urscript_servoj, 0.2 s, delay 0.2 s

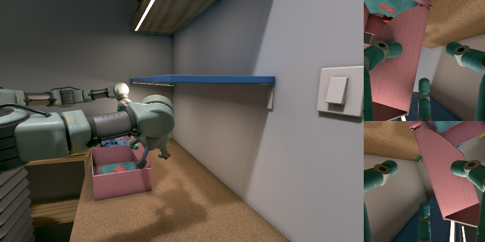R joints 86 29 -79 54 -67 84 46, 652 -78 188, 3 86 -51, -60 42 68, 77, tips 0 -47 147, 40 23 147, -40 23 147. L joints 85 57 -75 67 -77 90 40, 600 320 186, 23 -75 -62, 56 62 -55, 65, tips 0 40 146, 35 -21 146, -35 -21 147. Torso joints 266. Base. Camera 585 -784 385, 23 96 -17, 97 -23 1
servoj([1.4987, 0.5057, -1.3826, 0.9351, -1.1674, 1.4576, 0.8039]) # right
rq_move(117) # right
set_thumb([0.000, -0.047, 0.147]) # right
set_index([0.040, 0.023, 0.147]) # right
set_middle([-0.040, 0.023, 0.147]) # right
servoj([1.4786, 0.9968, -1.3063, 1.1627, -1.3430, 1.5765, 0.7052]) # left
rq_move(139) # left
set_thumb([0.000, 0.040, 0.146]) # left
set_index([0.035, -0.021, 0.146]) # left
set_middle([-0.035, -0.021, 0.147]) # left
set_torso([0.266])
set_base([0.000, 0.000, 0.0000])

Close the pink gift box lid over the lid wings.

servoj([1.4995, 0.4942, -1.3826, 0.9150, -1.1668, 1.4587, 0.8031]) # right
set_thumb([0.000, -0.046, 0.147]) # right
set_index([0.040, 0.024, 0.147]) # right
set_middle([-0.040, 0.024, 0.147]) # right
servoj([1.4784, 0.9963, -1.3062, 1.1619, -1.3426, 1.5770, 0.7044]) # left
set_index([0.034, -0.020, 0.146]) # left
